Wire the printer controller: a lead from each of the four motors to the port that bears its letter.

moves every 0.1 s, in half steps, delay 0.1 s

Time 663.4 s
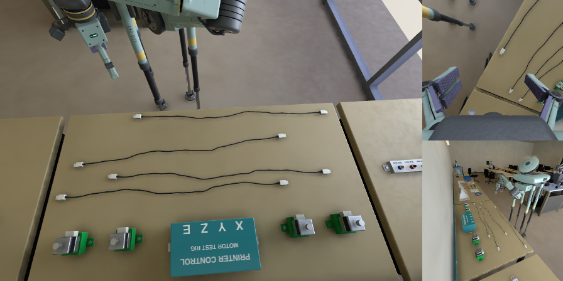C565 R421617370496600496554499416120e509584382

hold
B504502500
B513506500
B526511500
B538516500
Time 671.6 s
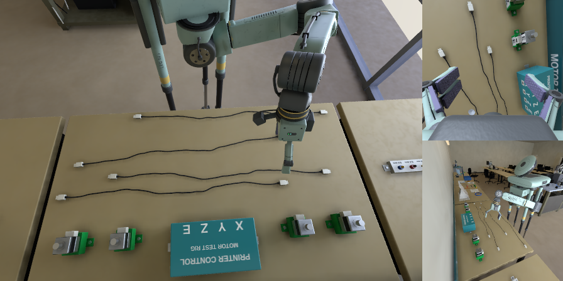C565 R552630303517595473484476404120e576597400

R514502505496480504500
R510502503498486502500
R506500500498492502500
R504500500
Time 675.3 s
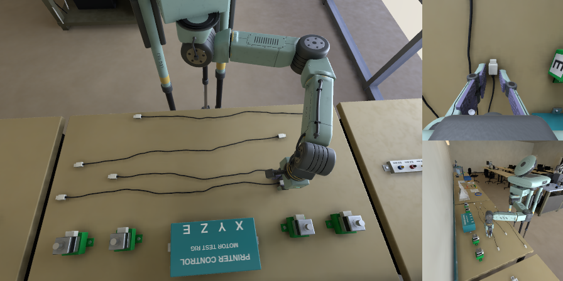C565 R561674292500600500506500400023e578617380

hold
hold
hold
hold
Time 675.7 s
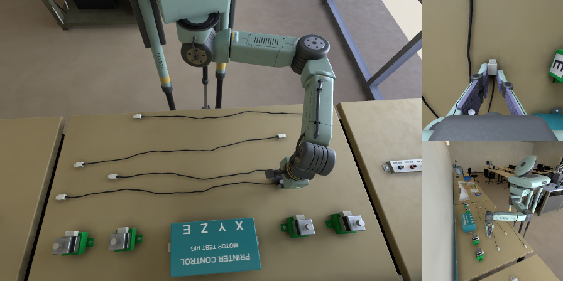C565 R561674292500600500506500400016e578617380

hold
R500484498494508496500
R502464498487516491500e502476524
R502454498483524489500
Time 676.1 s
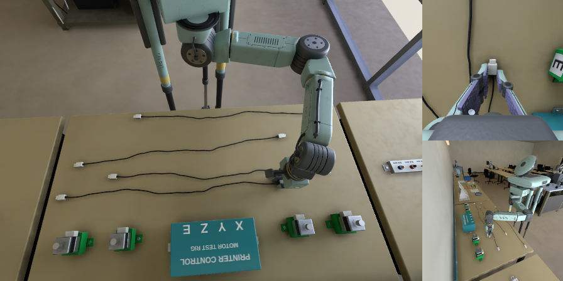C565 R561673292501600499504499400016e578617381

R504458496485528487500
R505468492487530485500
R507476492487532483500
R506480494487532485500
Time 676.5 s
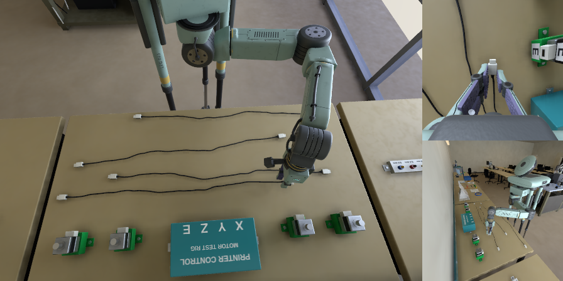C565 R561665291508599488487489402016e579613386

R506482494489534485500
R508486495493534483500e501492518
R506488494497534484500e499488512
R506492496501534486500e499492508
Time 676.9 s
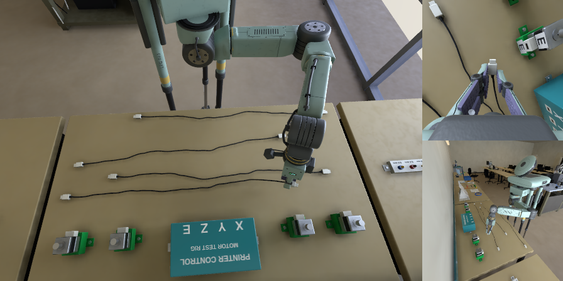C565 R563660289516596475458484411016e579612391

R506494496503534486500e500496504
R506496496503536488500
R506498496505536488500
R506500496507534488500e498492496
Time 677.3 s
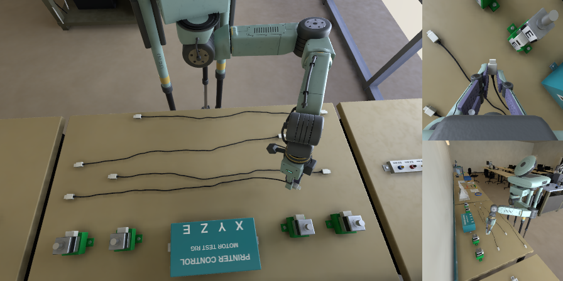C565 R564659289519594472435491425016e579611392

R504502496509534491500
R504502496511536493500
R506502496513536493500
R506502494514534495500
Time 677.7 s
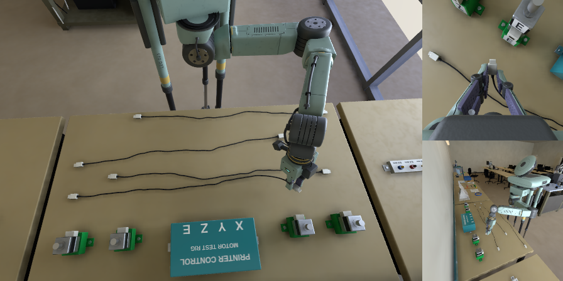C565 R566659288518595473417500445016e579610391

R504504494516534499500e497494482
R504504494518532501500
R506504494518530503500
R505504492520530507500
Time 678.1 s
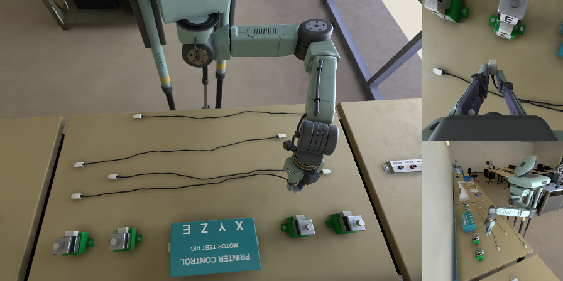C565 R567660287513597481405507468016e578609387

R505506490521530509500
R503510478519524509500
R502514464516518507500
R503516456512510505500e481500433
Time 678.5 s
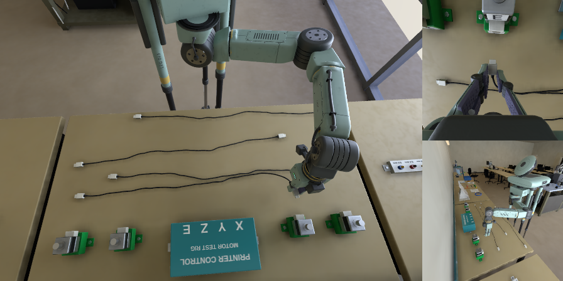C565 R568661284504600493401503489016e577610377

R503514458508504505500
R502508474504502502500
hold
hold
